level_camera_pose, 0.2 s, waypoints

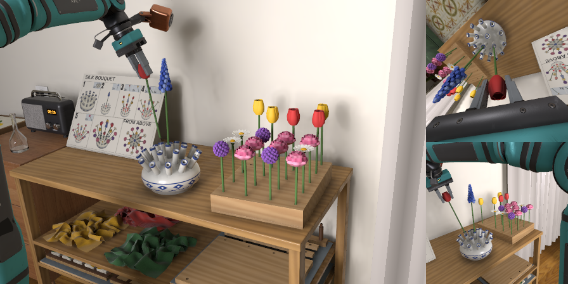R -221 235 1315, 39 92 -4, -62 30 72, 34. Base. Camera 570, -2 34 94, 100 6 0
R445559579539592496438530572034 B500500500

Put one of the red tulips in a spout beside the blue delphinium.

R445563578540592496438530572024
